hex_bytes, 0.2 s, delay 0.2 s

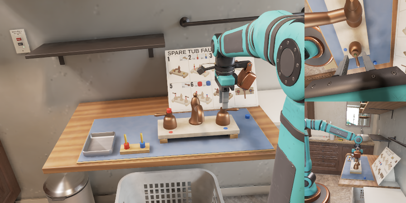R 234 466 900, 0 100 0, 0 0 100, 40. Camera 1364, -4 44 90, 100 9 0

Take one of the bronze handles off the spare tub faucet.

7FE800836800800800A2F
